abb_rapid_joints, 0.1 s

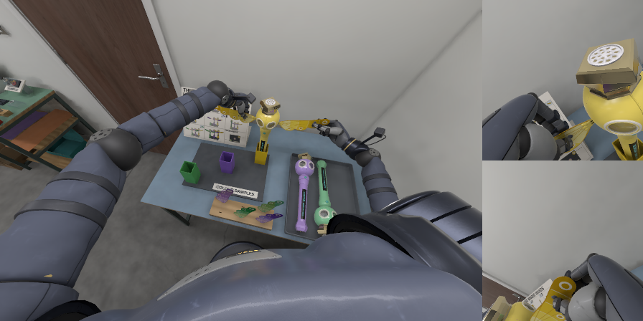R joints -14 34 27 88 125 -43 5, 497 -444 342, 55 84 3, 84 -54 -7, 0, tips 15 41 124, 23 51 125, 2 52 125, -10 43 56, -22 41 51. L joints 76 -4 -86 54 64 -43 30, 637 -186 330, -2 -21 -98, -80 59 -11, 0, tips 15 -41 124, 21 -51 125, 4 -50 123, -14 -48 121, -28 -50 109. Torso joints 872. Base. Head -16 57. Camera 117 -20 810, 52 -15 -84, -28 -96 0
T_ROB_R: MoveAbsJ [-14.0,33.6,26.8,87.9,124.8,-43.2,4.9], vmax, fine, tool0;
T_ROB_R: g_MoveTo 0.0;
T_ROB_R: Set_thumb [15.0,41.4,123.6];
T_ROB_R: Set_index [23.3,50.8,125.4];
T_ROB_R: Set_middle [2.2,51.8,124.6];
T_ROB_R: Set_ring [-9.7,43.5,55.7];
T_ROB_R: Set_little [-21.8,41.5,51.2];
T_ROB_L: MoveAbsJ [75.6,-4.2,-85.5,54.3,64.4,-42.6,29.7], vmax, fine, tool0;
T_ROB_L: g_MoveTo 0.0;
T_ROB_L: Set_thumb [15.1,-40.8,124.0];
T_ROB_L: Set_index [21.2,-51.4,125.3];
T_ROB_L: Set_middle [3.8,-50.2,123.3];
T_ROB_L: Set_ring [-13.6,-47.7,121.0];
T_ROB_L: Set_little [-28.0,-49.8,109.1];
Set_torso [872.2];
Set_base [0.0,0.0,0.0];
Set_head [-16.0,57.0];

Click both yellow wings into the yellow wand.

T_ROB_R: MoveAbsJ [-16.5,31.5,27.6,91.7,123.9,-39.2,4.7], vmax, fine, tool0;
T_ROB_R: g_MoveTo 0.1;
T_ROB_R: Set_thumb [22.5,74.2,105.6];
T_ROB_R: Set_index [17.3,30.8,114.4];
T_ROB_R: Set_middle [5.4,43.8,120.6];
T_ROB_R: Set_ring [-9.8,43.7,55.5];
T_ROB_R: Set_little [-21.3,40.9,51.8];
T_ROB_L: MoveAbsJ [75.6,-4.8,-84.8,52.7,66.9,-42.8,26.1], vmax, fine, tool0;
T_ROB_L: Set_thumb [16.6,-70.9,109.0];
T_ROB_L: Set_index [18.2,-25.6,110.4];
T_ROB_L: Set_middle [4.9,-45.0,120.6];
T_ROB_L: Set_ring [-11.9,-42.9,118.2];
T_ROB_L: Set_little [-27.8,-50.5,109.1];
Set_base [-0.1,0.0,0.0];
